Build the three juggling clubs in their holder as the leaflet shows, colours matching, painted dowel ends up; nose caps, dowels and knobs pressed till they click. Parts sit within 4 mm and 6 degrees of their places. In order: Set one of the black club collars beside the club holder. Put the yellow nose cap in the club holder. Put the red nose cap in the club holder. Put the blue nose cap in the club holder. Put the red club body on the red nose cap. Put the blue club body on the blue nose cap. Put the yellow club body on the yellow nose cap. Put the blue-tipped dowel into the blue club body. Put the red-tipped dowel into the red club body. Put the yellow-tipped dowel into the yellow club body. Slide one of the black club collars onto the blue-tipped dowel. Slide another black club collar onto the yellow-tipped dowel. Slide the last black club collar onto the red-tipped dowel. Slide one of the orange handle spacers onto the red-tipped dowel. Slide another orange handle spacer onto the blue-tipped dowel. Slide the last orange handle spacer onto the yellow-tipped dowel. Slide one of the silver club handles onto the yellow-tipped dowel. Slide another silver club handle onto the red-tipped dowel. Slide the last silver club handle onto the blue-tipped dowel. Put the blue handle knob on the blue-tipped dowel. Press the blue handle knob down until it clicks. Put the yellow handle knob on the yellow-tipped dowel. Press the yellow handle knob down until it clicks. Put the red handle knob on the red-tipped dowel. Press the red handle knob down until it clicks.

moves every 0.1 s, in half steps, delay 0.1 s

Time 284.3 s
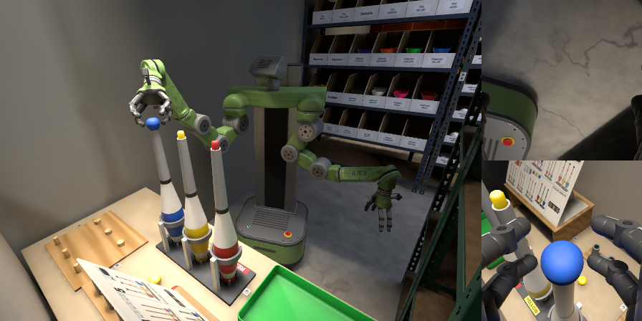C527 R428557430517544412402500481049t518467646i518532647m482532647r482468646e445592519 L658712482500600500500500400126t518574647i518426647m482426647r482574647e597662526

R502472504t500503500i500497500m500497500r500503500
R502470504t500505500i500495500m500496500r500505500e496476495
R499474503t500502500i500499500m500499500r500501500
R499486503t500508498i500488497m500488497r500512497
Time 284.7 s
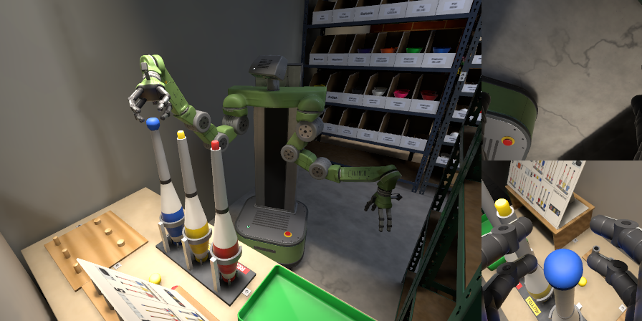C527 R428551430517544412402500481043t518471646i518529647m482529647r482471646e445586519 L658712482500600500500500400126t518574647i518426647m482426647r482574647e597662526

Rt500501500i500498500m500498500r500502500
R501498502t500507499i500490498m500490498r500510498
Rt500500501i500500501m500500501r500499501
Rt500506501i500497501m500497501r500503501
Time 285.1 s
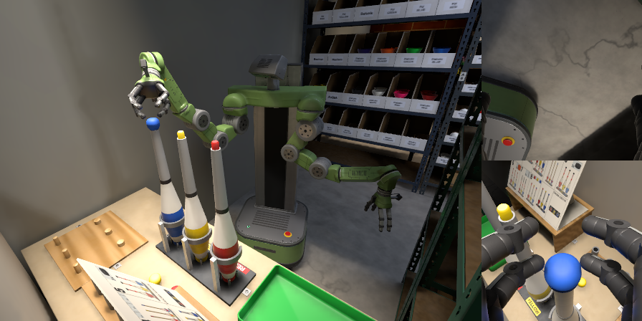C527 R428550430517544412402500481031t518476646i518522645m482522645r482478645e445586519 L658712482500600500500500400126t518574647i518426647m482426647r482574647e597662526

Rt500503501i500498501m500497501r500502501
Rt500504501i500496501r500503501
Rt500504500i500495500m500496500r500504500
Rt500504499i500495499m500496499r500504499
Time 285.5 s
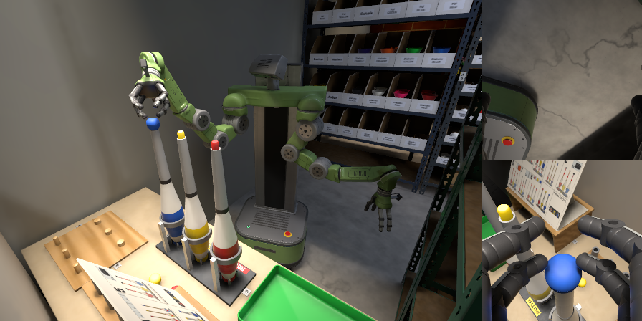C527 R428550430517544412402500481024t518480647i518520647m482519646r482480646e445586519 L658712482500600500500500400126t518574647i518426647m482426647r482574647e597662526

Rt500512496i500485495m500485495r500515495
Rt500502499i500497499m500498499r500502499
Rt500498501i500503501m500503501r500498501
Rm500507503r500494503
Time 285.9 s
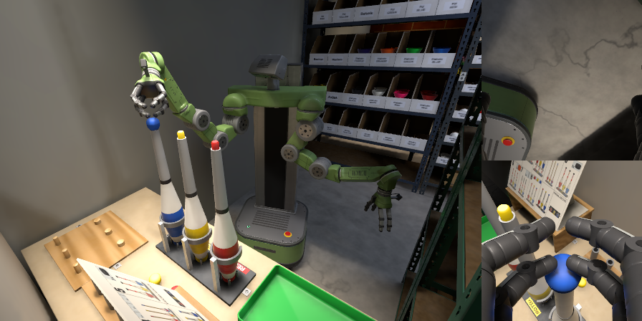C527 R428550430517544412402500481008t518487645i518511644m482511644r482488644e445586519 L658712482500600500500500400126t518574647i518426647m482426647r482574647e597662526

hold
hold
R499502503
R501508502
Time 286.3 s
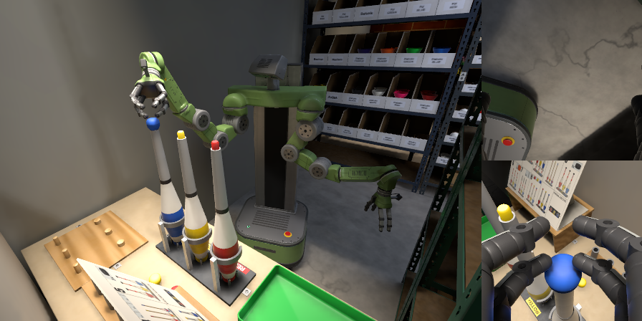C527 R428551430517544412402500482018t518483647i518517646m482517647r482483647e445586519 L658712482500600500500500400126t518574647i518426647m482426647r482574647e597662526

R501512502
R501512502
R499514503
R497518499
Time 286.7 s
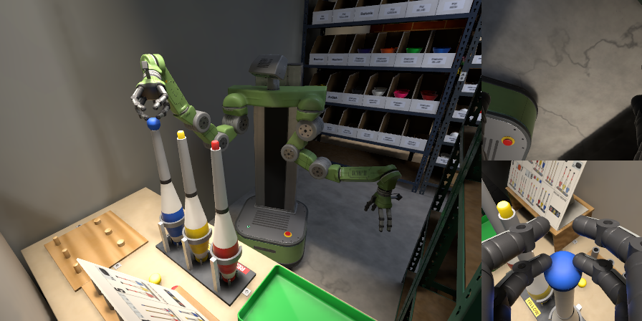C527 R428552431517544412402500481018t518483647i518517646m482518647r482483647e445589519 L658712482500600500500500400126t518574647i518426647m482426647r482574647e596662526

R496520497m500498500
R496520497
R496516497m500493498r500505498
R496518497m500491498r500507498
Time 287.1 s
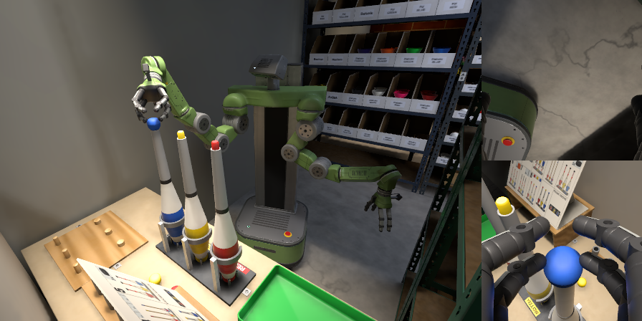C527 R428554431517544412402500481018t518483647i518517646m482524648r482477648e445590519 L658712482500600500500500400126t518574647i518426647m482426647r482574647e597662526

Rm500489497r500509498
Rm500487497r500510498
Rm500486496r500511497
Rm500485496r500513497
Rm500484496r500514497
R494520496m500482495r500515496
R494524496m500481495r500516496
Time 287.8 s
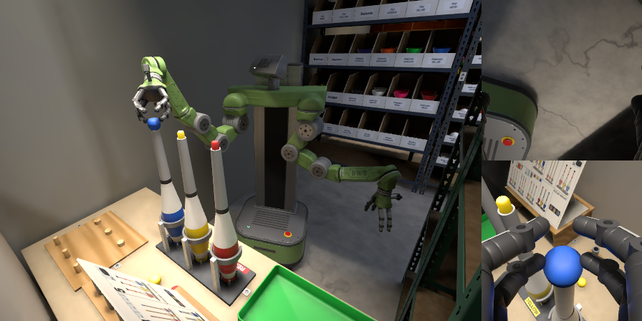C527 R429554431517543411402499481018t518483647i518517646m482524648r482477648e445591519 L658712482500600500500500400126t518574647i518426647m482426647r482574647e597662526

R496526495m500480494r500517495
R495528494m500479494r500518495
Rm500477493r500519495
R492528493m500475492r500520494
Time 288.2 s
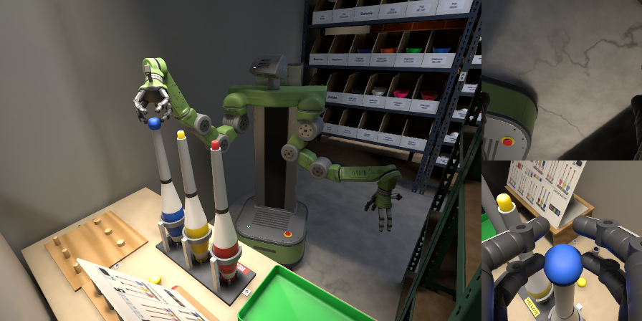C527 R428556431516544412402500482018t518483647i518517646m482525648r482476648e445593519 L658712482500600500500500400126t518574647i518426647m482426647r482574647e597662526

R496518497m500473491r500523493
R501512502m500473491r500524492
R501516502m500473490r500526491
R497520499m500472490r500527491
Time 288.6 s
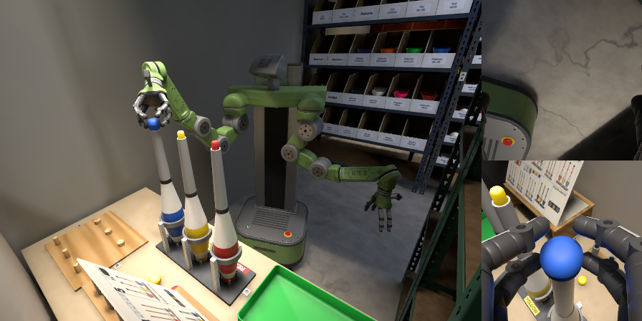C527 R428558431516544412402500482018t518483647i518517646m482523648r482476649e445595519 L658712482500600500500500400126t518574647i518426647m482426647r482574647e597662526

R496520497m500471489r500528490
Rm500471489r500528489
Rr500525489
Rr500526489
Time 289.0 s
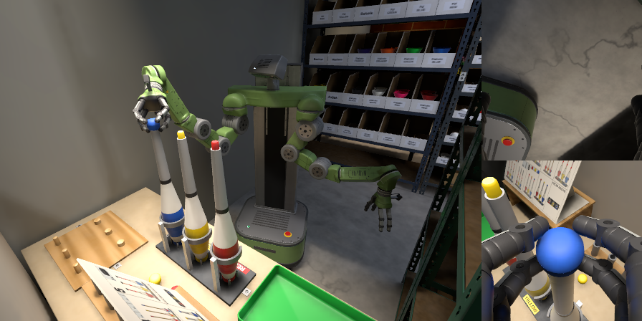C527 R428562430517544412402500482019t519482647i518517646m482517647r482480648e445597519 L658712482500600500500500400126t518574647i518426647m482426647r482574647e596662526

Rm500475489r500526488
hold
R502482508t500495500i500505500m500481491r500521489
R500460518t500488499i500511500m500488492r500514490
R501436533497498499500t500482499i500516500m500495494r500508492
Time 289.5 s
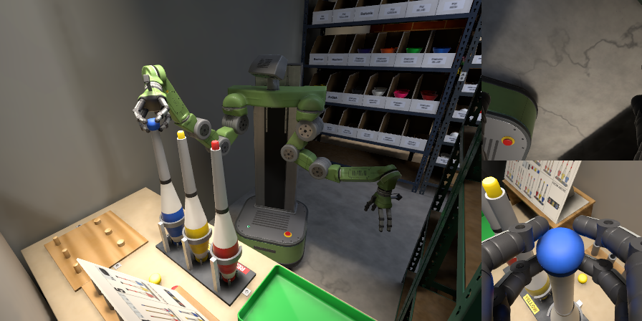C527 R427561430517545412402501482024t519480647i518519646m482515646r482483646e445594520 L658712482500600500500500400126t518574647i518426647m482426647r482574647e597662526

R499438547500498500500t500485500i500516500m500506498r500496496
R507448532500496500500m500522504r500479504
R525448497500494500500t500497500m500523505r500477506
R537450475500492500500i500502500m500518504r500481505
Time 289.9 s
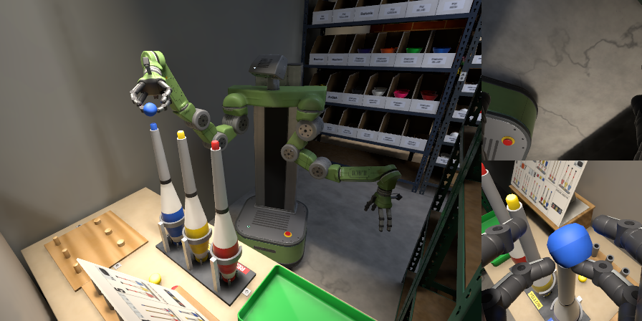C527 R429547437519544412402500479057t519463647i518536646m482523644r482478642e445582522 L658712482500600500500500400126t518574647i518426647m482426647r482574647e597662526

R539454479500494500500m500510502r500489503
R528466489m500505501
R513482498
hold
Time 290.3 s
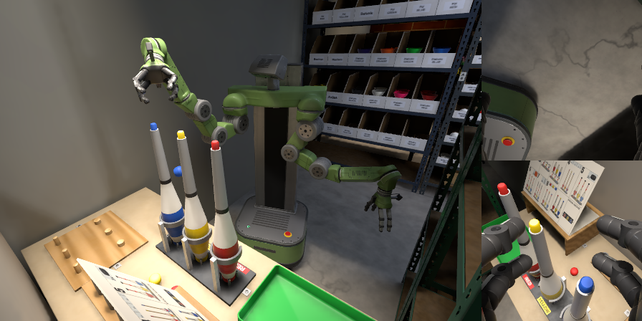C527 R436538433522544413403501476058t518463646i518537646m482536647r482464647e448575521 L658712482500600500500500400126t518574647i518426647m482426647r482574647e596662526

hold
hold
hold
hold
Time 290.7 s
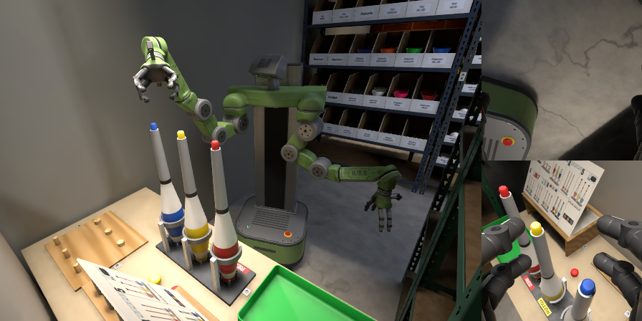C527 R436538433522544413403501476058t518463646i518537646m482537647r482464647e448575521 L658712482500600500500500400126t518574647i518426647m482426647r482574647e596662526

hold
B501499500
B505493500
B512483500
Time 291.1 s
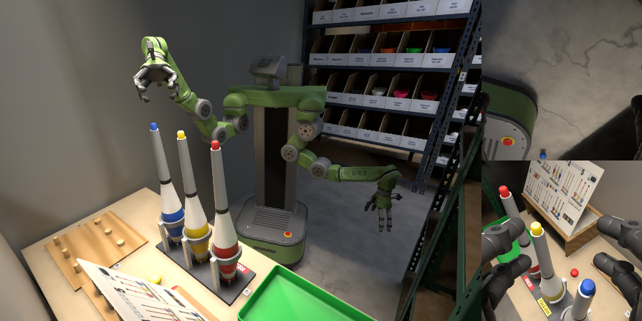C527 R436538433522544413403500476058t518463646i518537646m482537647r482464647e447575520 L658712482500600500500500400126t518574647i518426647m482426647r482574647e595662525

B519473499
B494508500
hold
R547480515
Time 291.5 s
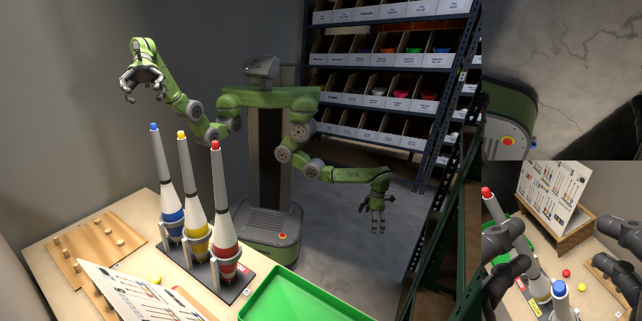C527 R422544429523545414403505476058t518463646i518537646m482537647r482464647e446575520 L651708480503600501500501400126t518574647i518426647m482426647r482574647e594662525

hold
hold
hold
hold
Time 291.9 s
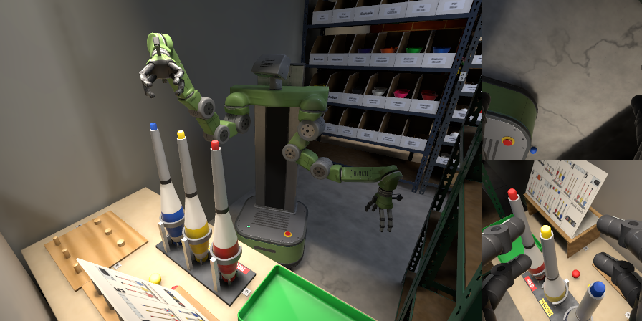C527 R435538433522544413403501476058t518463646i518537646m482537647r482463647e447575521 L657712482500600500500500400126t518574647i518426647m482426647r482574647e595662526

hold
hold
hold
hold
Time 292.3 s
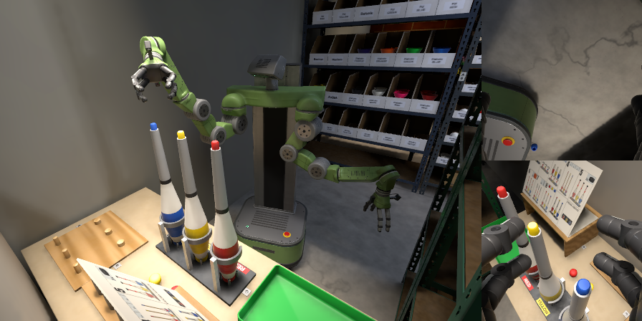C527 R435538433522544413403500476058t518463646i518537646m482537647r482463647e447575520 L657712482499600500500500400126t518574647i518426647m482426647r482574647e595662526

hold
hold
hold
hold
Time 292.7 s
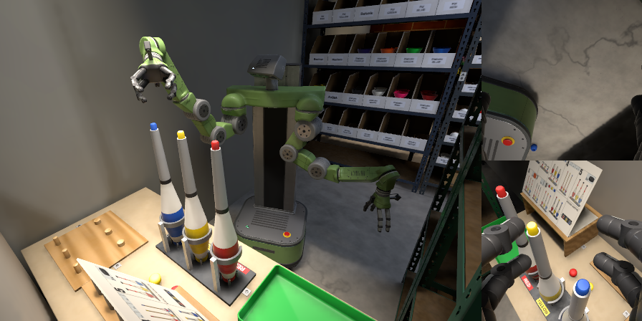C527 R434538432522544413403501476058t518463646i518537646m482537647r482463647e447575520 L656712481500600500500500400126t518574647i518426647m482426647r482574647e595662525

B499500500
B498502500
B497504500
B497505500
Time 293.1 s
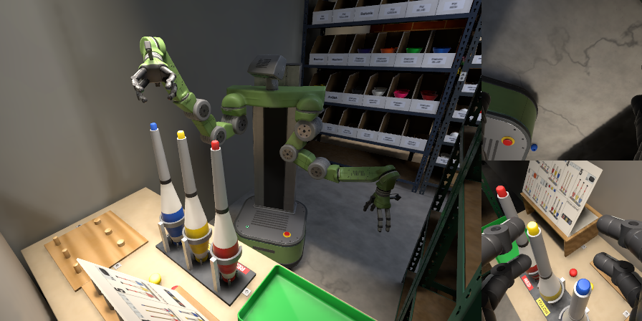C527 R434538433522544413403501476058t518463646i518537646m482537647r482463647e448575521 L657712482500600500500500400126t518574647i518426647m482426647r482574647e596662526

hold
B499500503
B493504512
B483513525
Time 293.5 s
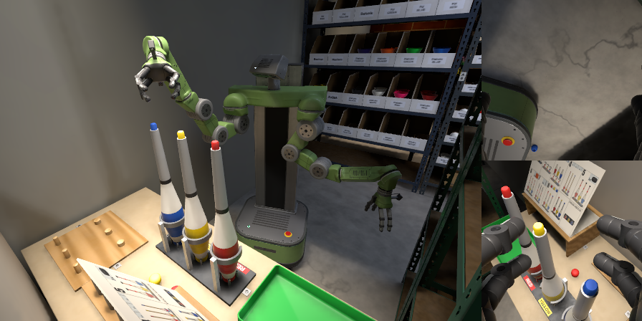C527 R437538432523544413403501475058t518463646i518537646m482537647r482463647e450575520 L659712483500600500501500400126t518574647i518426647m482426647r482574647e598662528

B473522538
B464528549
B457532558
B452536565
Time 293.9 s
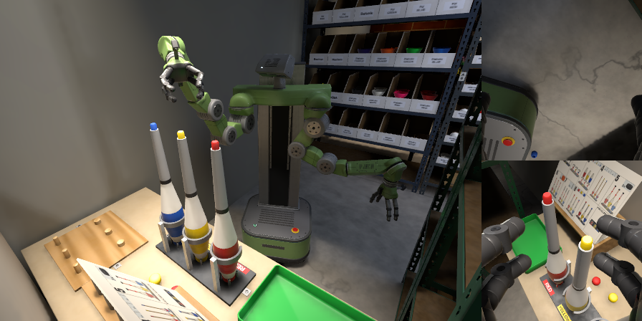C527 R469538430533544417407500463058t518463646i518537646m482537647r482463647e474575519 L683712508500600500513500401126t518574647i518426647m482426647r482574647e619662547

B449538569
B448538571
B449537569
B452535566
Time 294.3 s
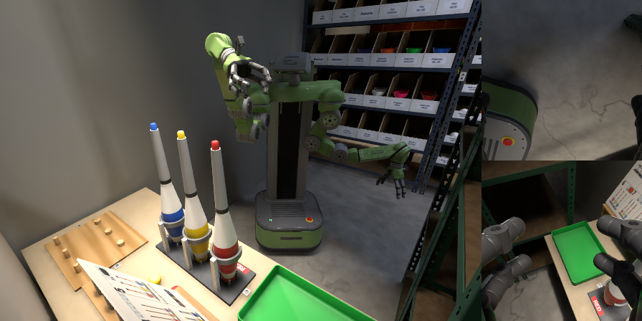C527 R523538435550544425417500445058t518463646i518537646m482537647r482463647e509575523 L715712556499600500534500406126t518574647i518426647m482426647r482574647e645662581

B457532559
B464528550
B472522539
B481515527
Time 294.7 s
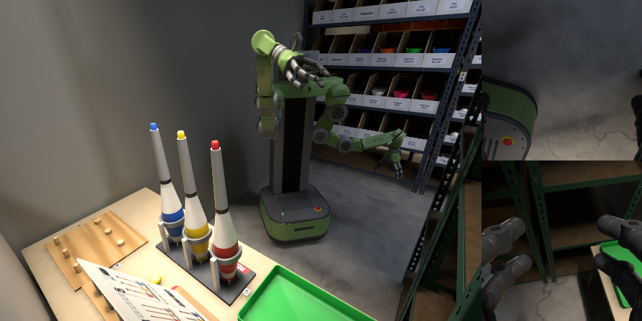C527 R567538448562544435428500430058t518463646i518537646m482537647r482463647e533575530 L735712602499600499550500413126t518574647i518426647m482426647r482574647e659662609

B490508514
hold
hold
hold
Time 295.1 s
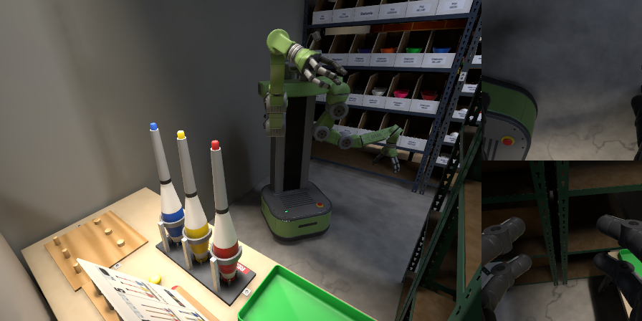C527 R572538450564544437430500429058t518463646i518537646m482537647r482463647e537575531 L736712608500600500552500415126t518574647i518426647m482426647r482574647e661662613

hold
hold
hold
hold
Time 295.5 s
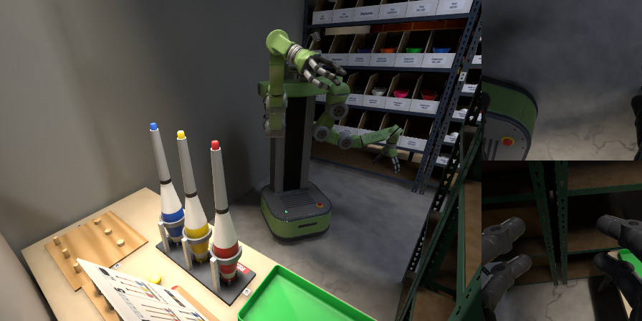C527 R572538450564544437430500429058t518463646i518537646m482537647r482463647e537575531 L736712608500600500552500415126t518574647i518426647m482426647r482574647e661662613

R495504503
R476520519500504500500
R454542534500506500500
R439558543501508502500
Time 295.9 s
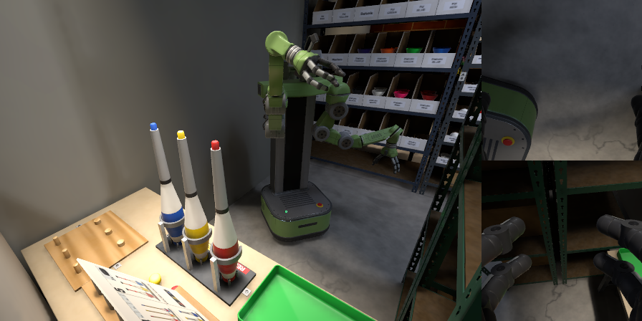C527 R569541453563544436428500430058t518463646i518537646m482537647r482463647e535581533 L736712608500600500552500415126t518574647i518426647m482426647r482574647e661662613

R433566546504508503500
R432570547504508503500
R433572546503508501500
R435574545503508501500
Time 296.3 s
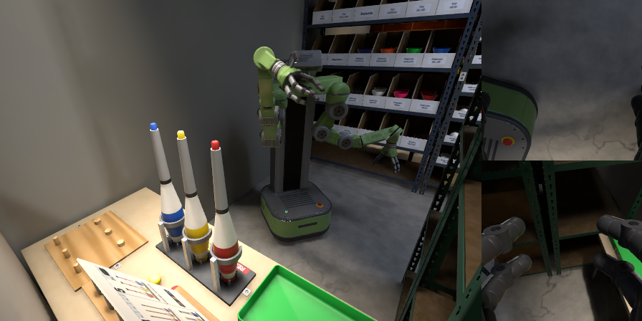C527 R555556462558544432424500435058t518463646i518537646m482537647r482463647e528598541 L736712608500600500552500415126t518574647i518426647m482426647r482574647e661662613

R435576545504508503500
R436576542505508502500
R438576542505508502500
R438580542504508503500
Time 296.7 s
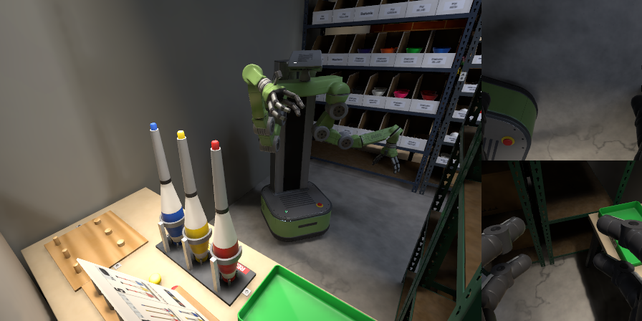C527 R541572471553545428419500441058t518463646i518537646m482537647r482463647e523613550 L736712608500600500552500415126t518574647i518426647m482426647r482574647e661662613

R438582542504508503500
R440582541504508503500
R442582540503508501500
R443584539504508500500
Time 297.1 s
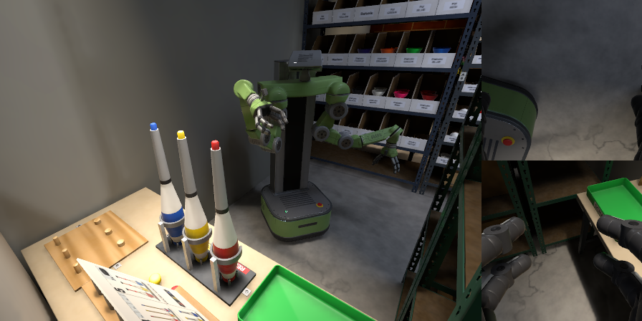C527 R528590480547547425415500447058t518463646i518537646m482537647r482463647e519631558 L736712608500600500552500415126t518574647i518426647m482426647r482574647e661662613

R445586538505508502500
R447588537504508503500
R449588536503508501500
R449588536503508501500
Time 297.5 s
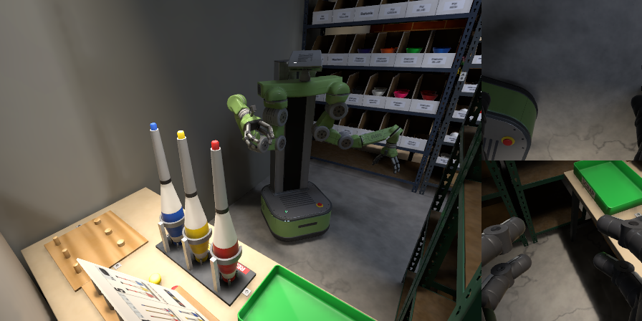C527 R515611489541548422411500454058t518463646i518537646m482537647r482463647e520644568 L736712608500600500552500415126t518574647i518426647m482426647r482574647e661662613

R450590534503508501500
R451592533503508501500
R453592532503508501500
R455592531503508501500
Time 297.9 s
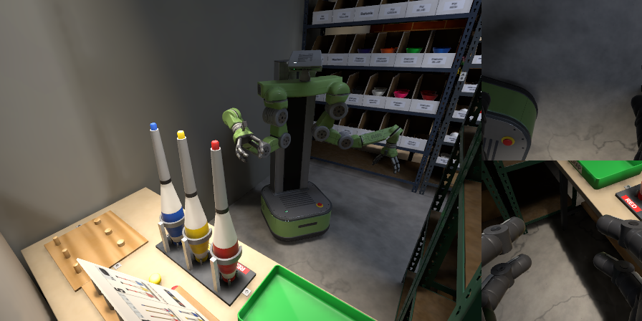C527 R505628495536549420409500459058t518463646i518537646m482537647r482463647e524656577 L736712608500600500552500415126t518574647i518426647m482426647r482574647e661662613

R457592530503508501500
R458594527503508501500
R460596527502508499500
R461596526502508499500
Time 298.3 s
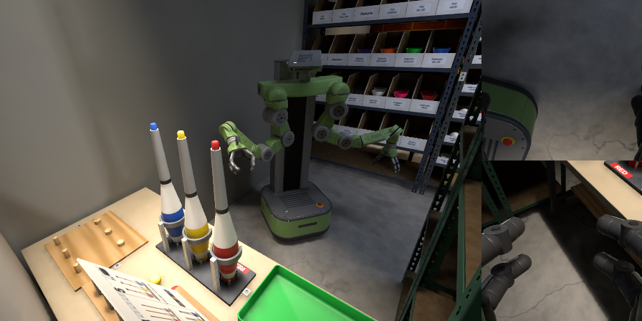C527 R495649501531550419407500465058t518463646i518537646m482537647r482463647e529666584 L736712608500600500552500415126t518574647i518426647m482426647r482574647e661662613

R462596527503508501500
R464596527501508502500
R465598524501508502500
R467600523502508499500
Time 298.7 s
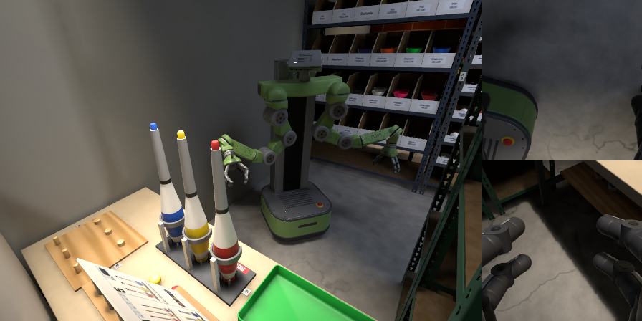C527 R487670507526550417405500470058t518463646i518537646m482537647r482463647e534673588 L736712608500600500552500415126t518574647i518426647m482426647r482574647e661662613

R470600521502508499500
R472598520501508502500
R471598519501508502500
R471600519503508501500
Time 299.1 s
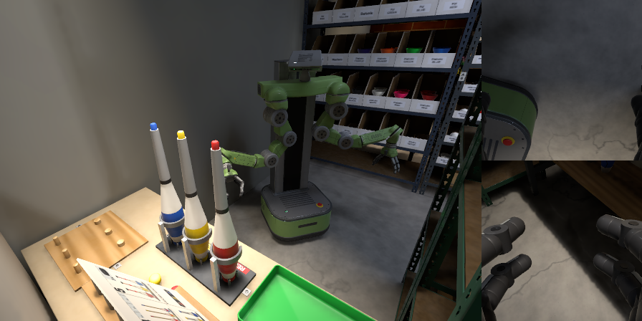C527 R481692511522550416403500475058t518463646i518537646m482537647r482463647e537679590 L736712608500600500552500415126t518574647i518426647m482426647r482574647e661662613

R474602519503508501500
R477602516500508500500
R478604515500510500500
R478604515501510502500
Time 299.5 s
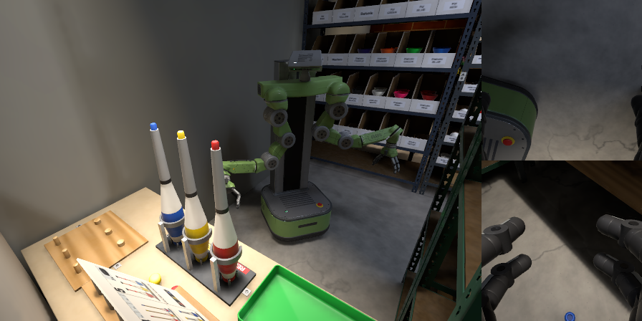C527 R475715515517551416402501480058t518463646i518537646m482537647r482463647e537683591 L736712608500600500552500415126t518574647i518426647m482426647r482574647e661662613

R480602514501508502500
R482604513501508502500
R484604512503508501500
R485598510502508499500
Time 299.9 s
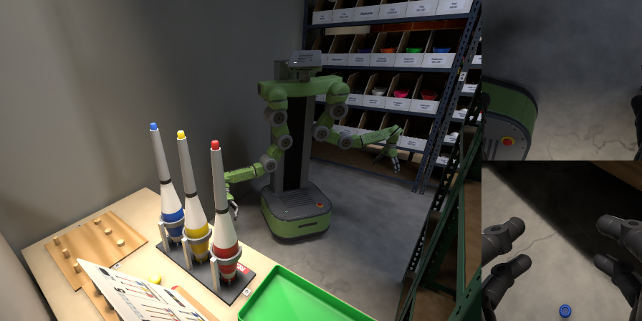C527 R470741518512551415401500486058t518463646i518537646m482537647r482463647e534686590 L736712608500600500552500415126t518574647i518426647m482426647r482574647e661662613

R487590509
R490574507501506502500
R494556505
R497530504
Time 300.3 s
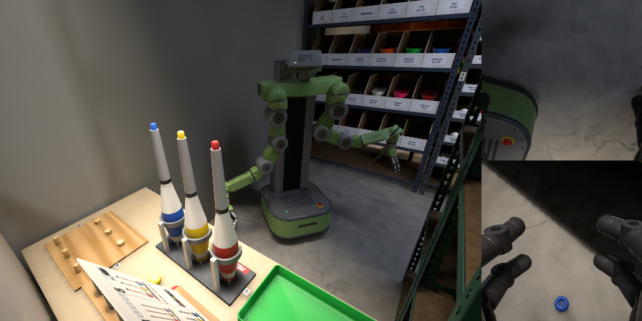C527 R468756519510551414401500489058t518463646i518537646m482537647r482463647e527688589 L736712608500600500552500415126t518574647i518426647m482426647r482574647e661662613

R498508501503502501500
R500500500
hold
hold
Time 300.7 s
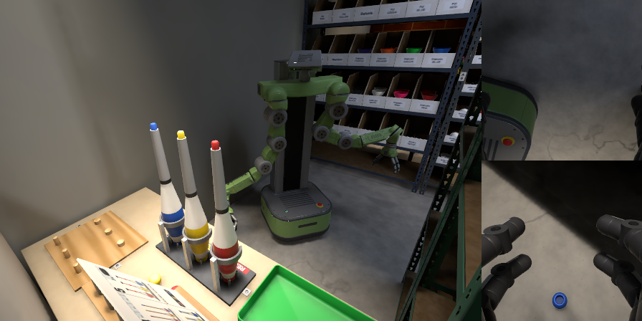C527 R468758520509552415400500490058t518463646i518537646m482537647r482463647e527688589 L736712608500600500552500415126t518574647i518426647m482426647r482574647e661662613

hold
hold
R501500497
hold
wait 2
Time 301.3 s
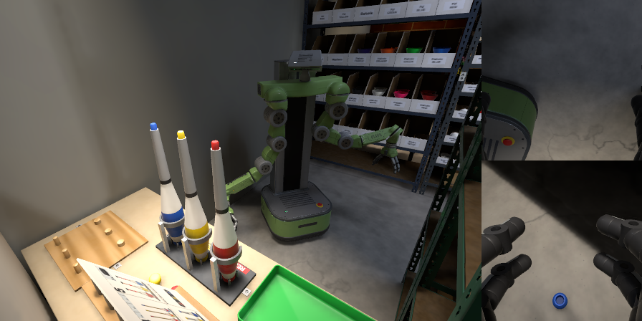C527 R468759519509552415400500490058t518463646i518537646m482537647r482463647e527688589 L736712608500600500552500415126t518574647i518426647m482426647r482574647e661662613

R498500501 L500502500
R500508500e500510500 L500508500e500510500
R500518500e500520500 L500518500e500520500
R500528500e500530500 L500528500e500530500
R500536500e498536501 L501538502e500536500
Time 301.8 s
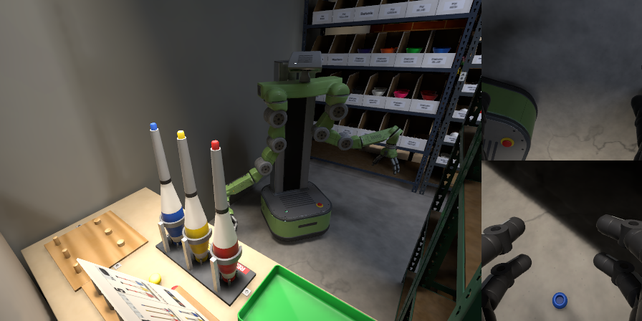C527 R468761519509552415400500490058t518463646i518537646m482537647r482463647e527692589 L736715608500600500552500415126t518574647i518426647m482426647r482574647e661666613

R500546500e497540499 L501546502e500542500
R500550500e495542498 L500550500e498546501
R500548500e497544499 L500548500e498546501
R500546500e500544500 L500546500e500544500
